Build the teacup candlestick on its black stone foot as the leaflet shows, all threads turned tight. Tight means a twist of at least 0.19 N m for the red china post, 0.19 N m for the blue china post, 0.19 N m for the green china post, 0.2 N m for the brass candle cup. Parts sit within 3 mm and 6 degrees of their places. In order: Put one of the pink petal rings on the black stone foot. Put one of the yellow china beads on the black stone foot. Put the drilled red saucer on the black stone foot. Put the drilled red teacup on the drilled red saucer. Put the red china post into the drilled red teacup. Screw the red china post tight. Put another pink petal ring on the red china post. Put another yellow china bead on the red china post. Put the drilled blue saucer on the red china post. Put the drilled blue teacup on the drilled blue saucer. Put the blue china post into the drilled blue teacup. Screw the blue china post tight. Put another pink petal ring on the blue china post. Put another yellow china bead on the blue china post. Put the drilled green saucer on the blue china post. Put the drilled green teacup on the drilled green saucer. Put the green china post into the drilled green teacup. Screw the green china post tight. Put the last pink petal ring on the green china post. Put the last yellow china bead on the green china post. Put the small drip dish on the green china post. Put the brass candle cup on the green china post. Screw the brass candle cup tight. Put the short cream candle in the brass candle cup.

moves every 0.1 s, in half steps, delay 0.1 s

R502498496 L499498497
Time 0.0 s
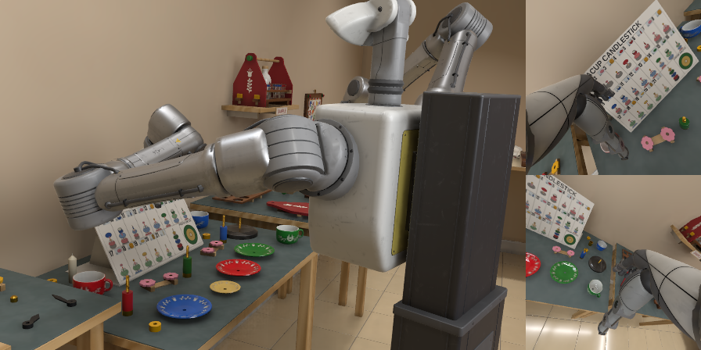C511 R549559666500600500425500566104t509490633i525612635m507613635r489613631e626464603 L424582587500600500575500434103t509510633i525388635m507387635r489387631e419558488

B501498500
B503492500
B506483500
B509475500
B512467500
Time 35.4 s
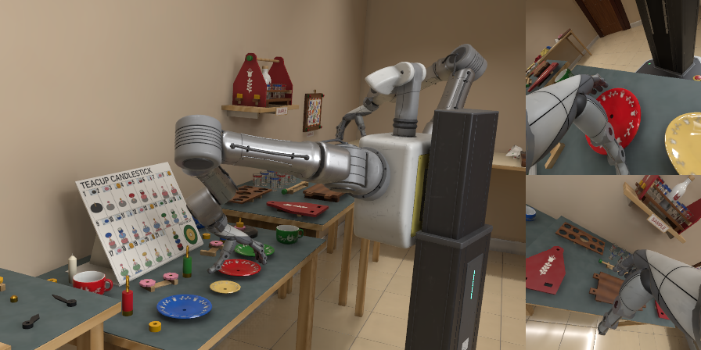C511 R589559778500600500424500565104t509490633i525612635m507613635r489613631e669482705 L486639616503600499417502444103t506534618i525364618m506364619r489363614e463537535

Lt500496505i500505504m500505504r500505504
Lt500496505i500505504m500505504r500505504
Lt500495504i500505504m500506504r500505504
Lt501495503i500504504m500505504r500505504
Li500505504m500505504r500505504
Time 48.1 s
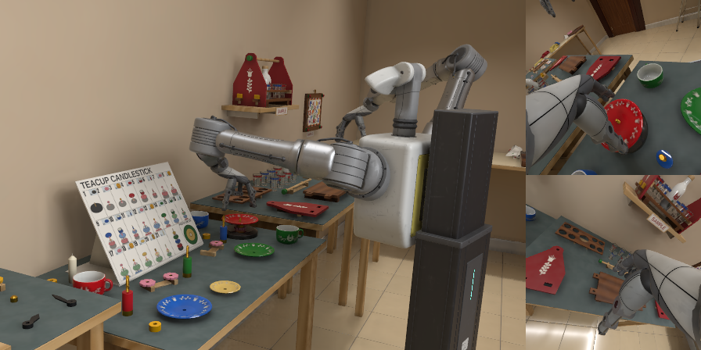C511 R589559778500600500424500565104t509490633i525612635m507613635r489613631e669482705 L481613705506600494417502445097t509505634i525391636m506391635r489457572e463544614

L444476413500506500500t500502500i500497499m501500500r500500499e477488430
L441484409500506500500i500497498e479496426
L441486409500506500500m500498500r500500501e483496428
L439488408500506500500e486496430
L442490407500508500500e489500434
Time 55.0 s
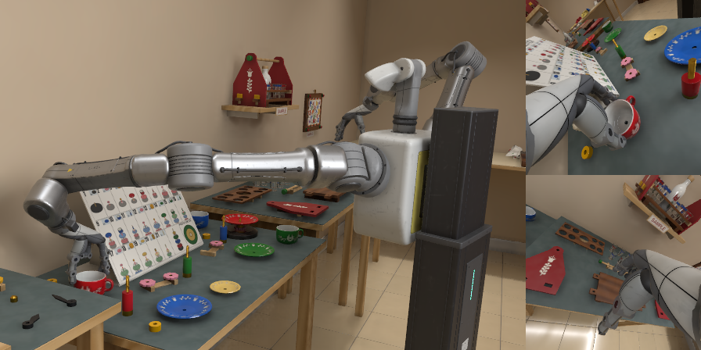C511 R589559778500600500424500565104t509490633i525612635m507613635r489613631e669481706 L394626567500600500447500415077t511494634i525400638m506402635r489456567e459551542

L503476499t498510500i500491498r500500503
L503494499500500500500i500493498r500500502
L500494500i500496499r500500502
Li500497499
L503500499i500501500m500502500
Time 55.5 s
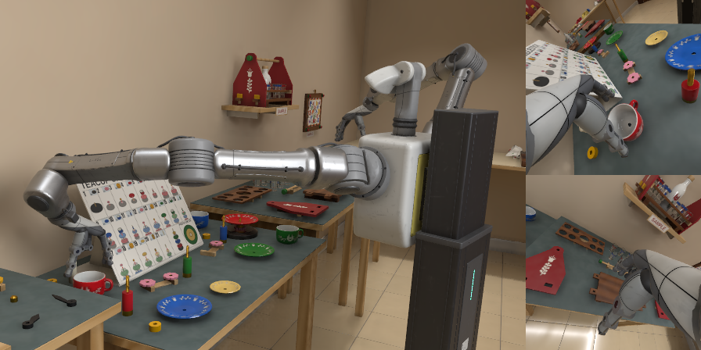C511 R589559778500600500424500565104t509490633i525612635m507613635r489613631e669482706 L394622567500600500447500415100t509507634i525390636m507391635r489457571e460549541

L504508500t501497500i500504500m500505500
L504516500i500502500
L502522501t501497500m500505500
L502524501t500497499i501496498m500505500
L504524502t501497500m500505500
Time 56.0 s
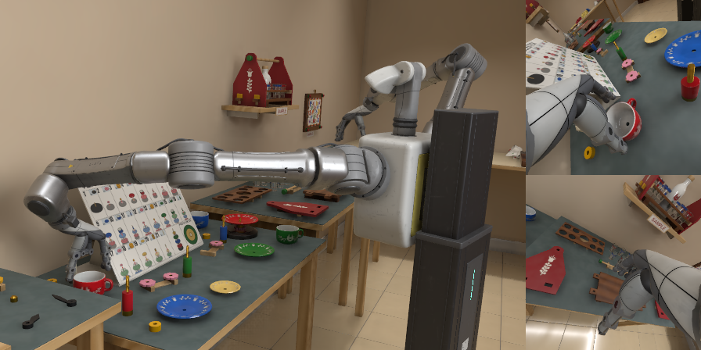C511 R589559778500600500424500565104t509490633i525612635m507613635r489613631e669482706 L394625567500600500447500415091t510503634i525397637m506396635r489457571e459551542

L503518499t501497500i501491498m500505500
L504510497t501495500m500505500
Lm500505500
Lt501496500m500505500
L502496501t501496500m500505500
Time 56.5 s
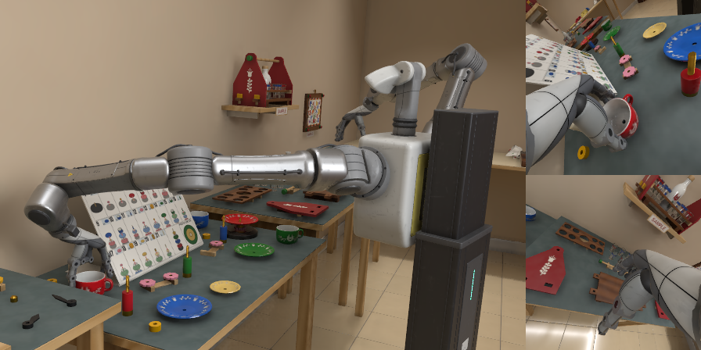C511 R589559778500600500424500565104t509490633i525612635m507613635r489613631e669482706 L394630567500600500447500415083t511497634i526391636m506404635r489457571e459554543

Lt501496500m500505500
Lt500499500m500501500
Lt500490500i500503501m500505499r500500498
Lt501480500i499507502m500509499r500500497
Lt501475499i499510502m500512498r500500497
Lt500478499r500500497
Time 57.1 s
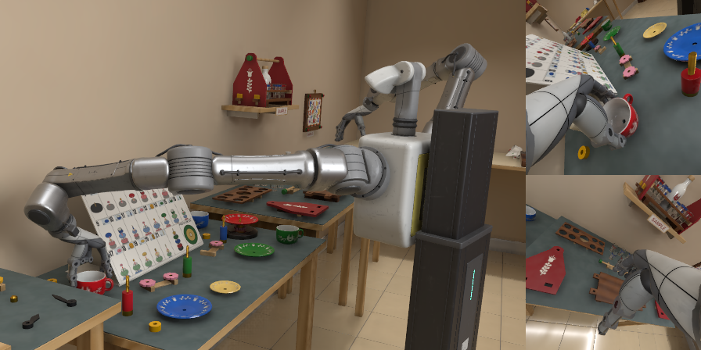C511 R589559778500600500424500565104t509490633i525612635m507613635r489613631e669482706 L394630567500600500447500415076t512492634i525395637m506405636r489456569e459554543

Lt500480498i500505501m500516497r500500497
Lt500481498i500503500m500519497r500500497
L503492499t500481498r500500497
L503476499500498500500t500480498r500499497
L504452500500494500500t500480498r500499497
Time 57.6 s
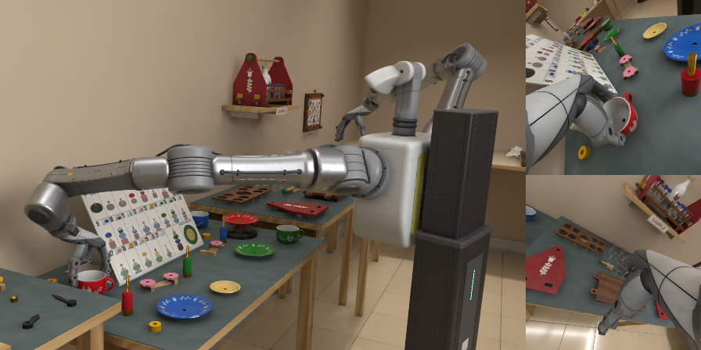C511 R589559778500600500424500565104t509490633i525612635m507613635r489613631e669482706 L394629567500600500447500415071t512490634i525402638m506404635r489456565e459554543

L509422505500488500500t500480498r500499497e516448468
L518402509500482500500t499480498r500499498e526432453
L531396518500476500500t499480498e539428437
L545406530500472500500t499480498r500499499e550432429
L565432544500468500500t499480498r499499499
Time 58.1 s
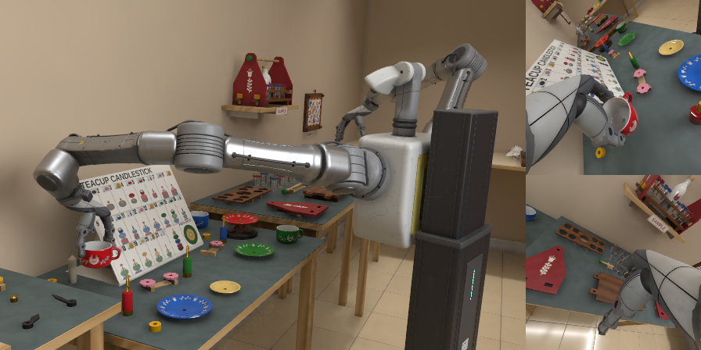C511 R589559778500600500424500565104t509490633i525612635m507613635r489613631e669482705 L398608569500600499460499408071t512490634i525401638m506404635r489455561e465540531

L581458557503466499500t499480498
L590484566503468499500t499480498
L589500572503472499500t499480498
L583504583503476499500t499480498
L575502590503478499500t499480498
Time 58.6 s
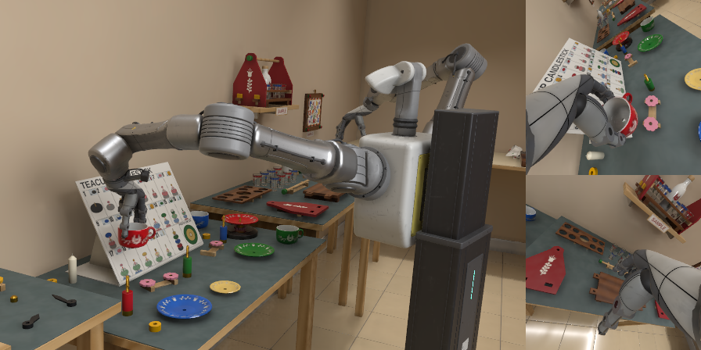C511 R589559778500600500424500565104t509490633i525612635m507613635r489613631e668482706 L419602586500600499488499401071t512490634i525401638m506404635r488454560e480528514

L565498596502482501500t498480498
L556496601502484501500t498480498
L551492607502486501500t498480498
L545490609503490499500t498480498e467502539
L539488608503492499500t498480498
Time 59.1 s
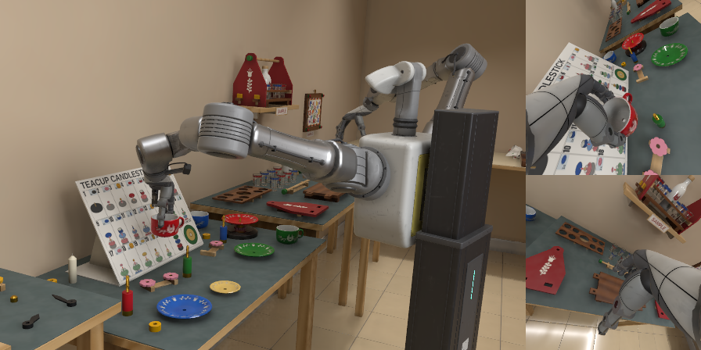C511 R589559778500600500424500565104t509490633i525612635m507613635r489613631e668482706 L434601612500600499503499400071t512490634i525401638m506404635r488454560e479528515

L537486609502492501500t498480498
L538490609500492500500t498480498
L539490608502490501500t498480498
L542490607502490501500t497480498
L545492606502488501500t497480498
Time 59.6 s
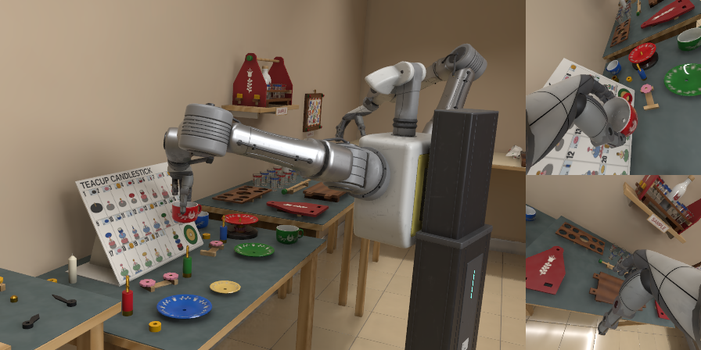C511 R589559778500600500424500565104t509490633i525612635m507613635r489613631e669482705 L444599640500600499511499401071t512490634i525401638m506404635r488454560e468530530

L547494605502488501500t497480498
L551496602502488501500t497480498e465512590
L552498601502486501500t497480497e469514596
L555500600502484501500t497480497e473516601
L557500599502484501500t497480498
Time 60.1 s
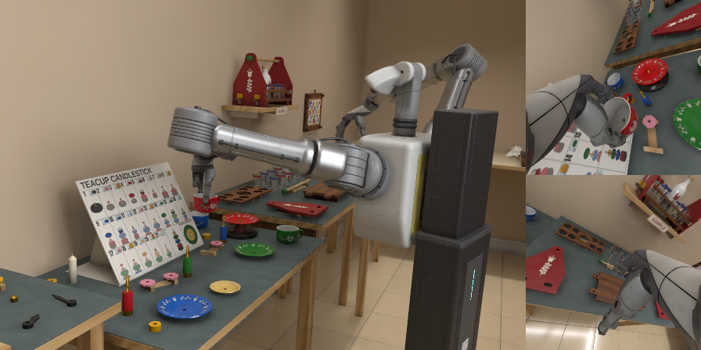C511 R589559778500600500424500565104t509490633i525612635m507613635r489613631e669482705 L457598668500600499523499403071t512490634i525401638m506404635r488454560e458533553

L560502598502484501500t497480498
L561504596502482501500t497480498
L560508594502482501500t496480498
L563514593500482500500t496480498e508520621
L560524589500480500500t496480498i501501501e514524617
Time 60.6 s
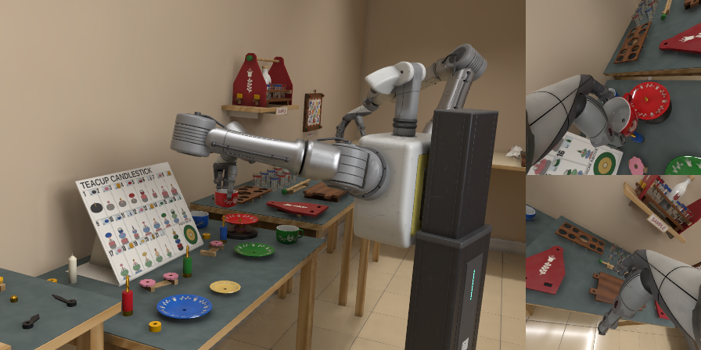C511 R589559778500600500424500565104t509490633i525612635m507613635r489613631e669482705 L473600694500600499538499408071t512490634i525402638m506404635r488454560e455539582

L553536581502480501500t496480498e520532609
L544546568502480501500t496480498e523540595
L526546541502486501500t496480498i499503500m501518497e516536560
L512538515502490501500t496480498
L502520501t496480498
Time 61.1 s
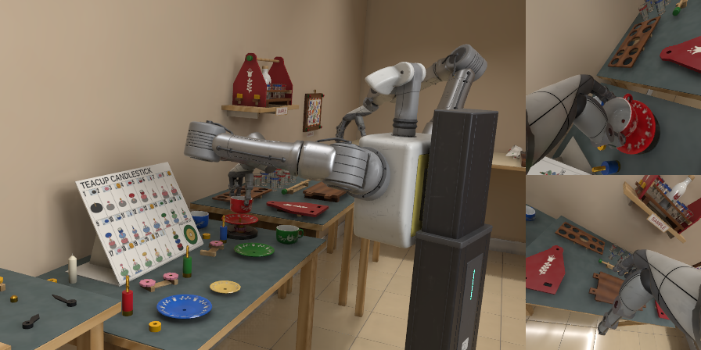C511 R589559778500600500424500565104t509490633i525612635m507613635r489613631e669482705 L484611712500600499552499415071t512490634i526401638m507404635r488454560e460546608

Lt496480498i500501500
Lt496480498
L502498496t496480498
Lt496480498
L497500496t496480498
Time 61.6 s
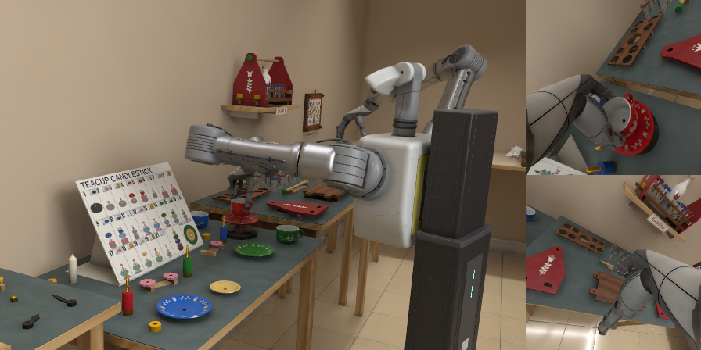C511 R589559778500600500424500565104t509490633i525612635m507613635r489613631e669482705 L484612712500600500553500415071t512490634i526402638m508404635r488454560e460548609

L496502495t496480498
L497506496t496480498
L499508497t496480498
L501508498t496480498
L501508498t496480498
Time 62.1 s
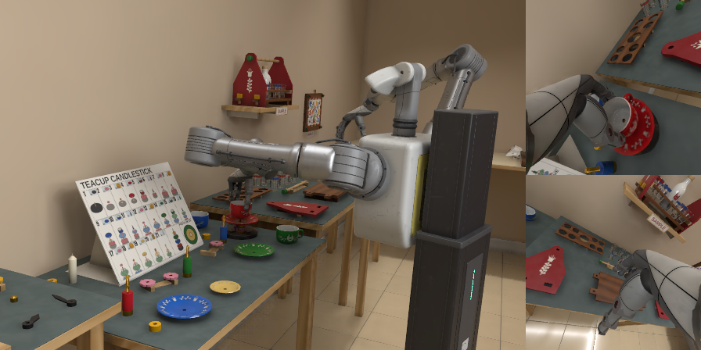C511 R589559778500600500424500565104t509490633i525612635m507613635r489613631e669482705 L484614712500600500553500415071t512490634i526402638m508404635r488454560e460549609

L501508498t496480498
L500508496t496480498
L500508496t496480498
L499508497t496480498m499518497
L501508498t496480498
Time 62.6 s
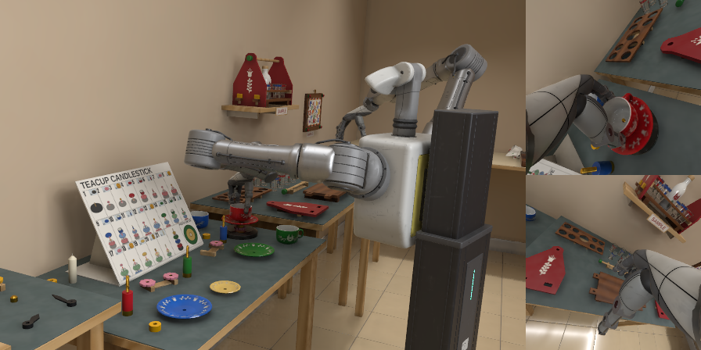C511 R589559778500600500424500565104t509490633i525612635m507613635r489613631e669482705 L484617712500600500553500415071t512490634i526402638m508404635r488454560e460551609

L501508498t496480498
Lt496480498
Lt496480498
Lt496480498
Lt496480498
Lt497486499m500513499
Lt499496500m500504500
Lt500501500i500499500m500499500
hold
Li500498500m500499500
Lt500501500m500499500
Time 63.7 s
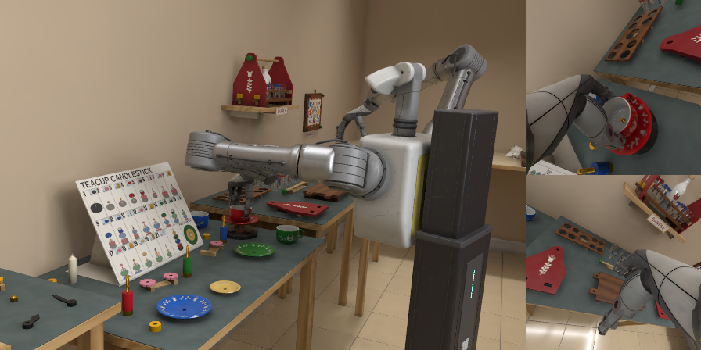C511 R589559778500600500424500565104t509490633i525612635m507613635r489613631e669482705 L484618712500600500553500415075t512493634i526400638m507403635r488454560e460553609

L499496497t500503500i500499500m500497500
L499480497t499507500i500495499m500494500r500501504
L498460495t499509500i500491498r500501506
L494448486t499506500i500491498r501501506
L486448470r501501506
L468456443i500497499r501501505e484464443
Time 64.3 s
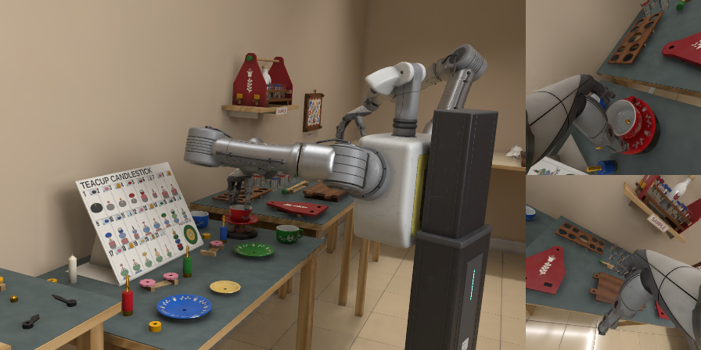C511 R589559778500600500424500565104t509490633i525612635m507613635r489613631e669482705 L483612711500600500553500415091t510501634i526392636m507397635r489455566e460549608

L453470420i500498499r500501504e478472415
L444482408e479480400
L442492403i499500500e484490395
L444498404i500501501e490494396
L444500404i500502501e497488395
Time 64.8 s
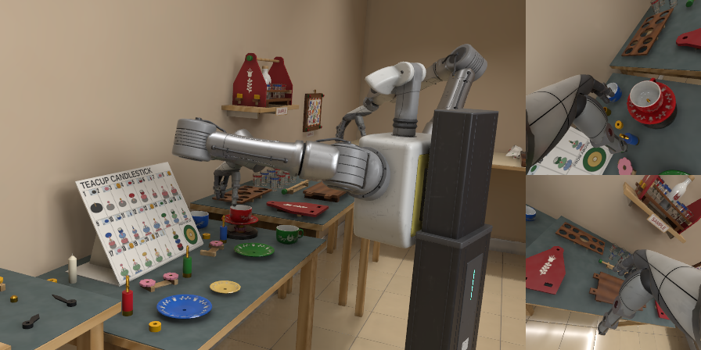C511 R589559778500600500424500565104t509490633i525612635m507613635r489613631e669482705 L471605691500600500553500415093t510502634i526388635m507396635r489456571e455543585

L445504402498498499500i500503500
L445502400i500503500
L448502399i500502500
L450502400i500502500
L453502399i500503500e529480405
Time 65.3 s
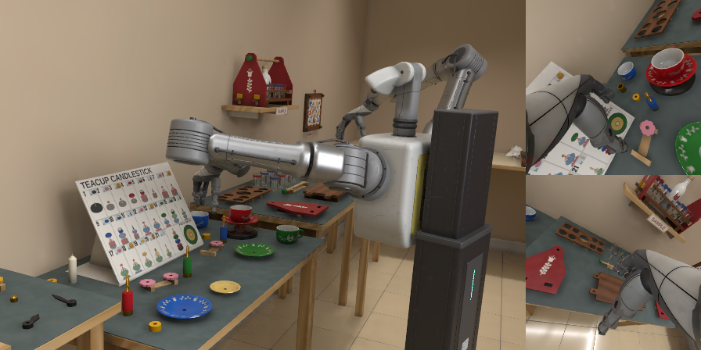C511 R589559778500600500424500565104t509490633i525612635m507613635r489613631e669482705 L457606666500600500554500416091t510502634i526392636m507396635r489456571e456540557

L455502399
L456502397i500502500
L459502396
L462502395501498498500
L463502396
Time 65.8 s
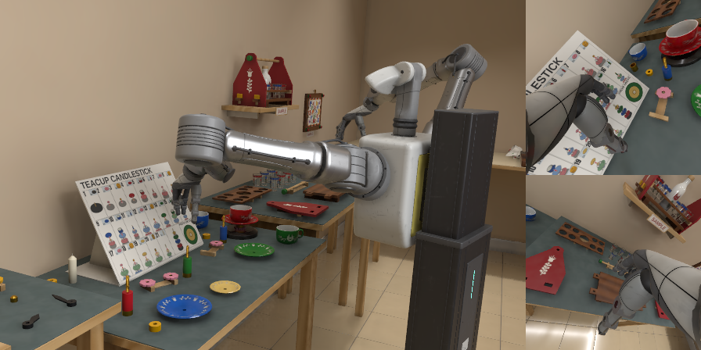C511 R589559778500600500424500565104t509490633i525612635m507613635r489613631e669482706 L444607639500600500554500416089t510502634i526396636m507396635r489456571e466535531

L466504395
L469502394
L470502392
L471502393
L474502392
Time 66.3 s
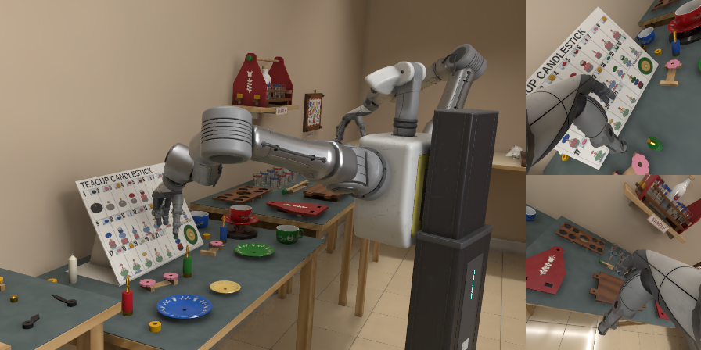C511 R589559778500600500424500565104t509490633i525612635m507613635r489613631e669482706 L435608611501600501555500416089t510502634i526396636m507396635r489456571e481529512

L477502392
L480502391
L482502390
L484500391e547490470
L484500391e543496473
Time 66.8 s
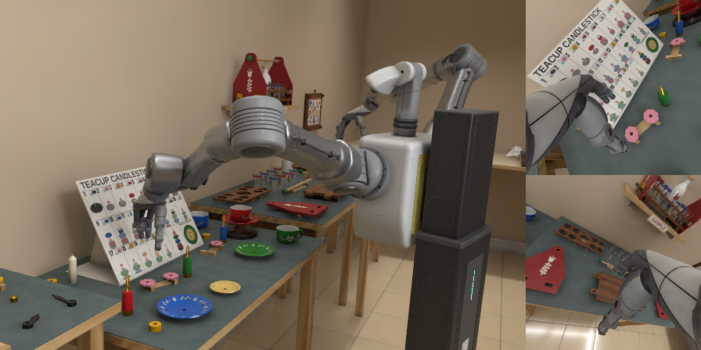C511 R589559778500600500424500565104t509490633i525612635m507613635r489613631e668482706 L429609582501600501555500416089t510502634i526396636m507396635r489456571e496524501

L484502391e539498477
L487506390498498499500e535500480
L488506397
L489510407
L493512431
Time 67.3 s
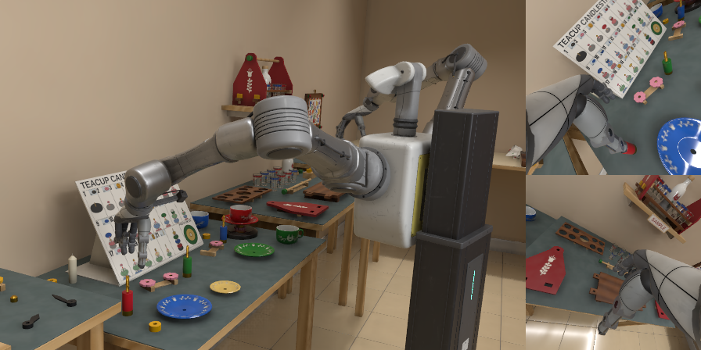C511 R589559778500600500424500565104t509490633i525612635m507613635r489613631e668482706 L425610554501600501556500417089t510502634i526396636m507396635r489456571e507523494

L495512457
L498508481
hold
hold
Li500499500
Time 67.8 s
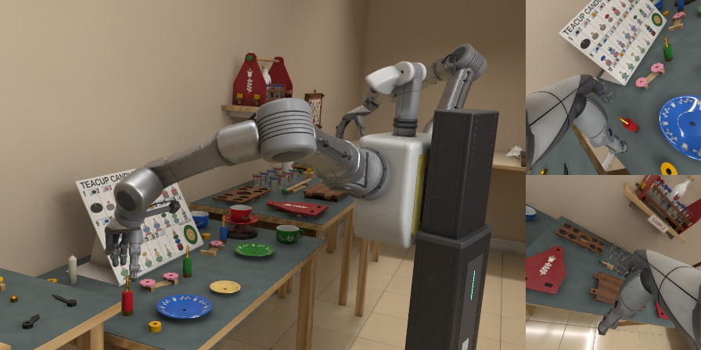C511 R589559778500600500424500565104t509490633i525612635m507613635r489613631e668482706 L423613543501600500555500417089t510502634i526396636m507396635r489456571e508524493

Lt501497500i500503500m500504500
Lt501493500i500506500m500507500
Lt502490500i500510500m500510500
Lt502490500i500510500m500511500
Lt502489500i500511500m500511500
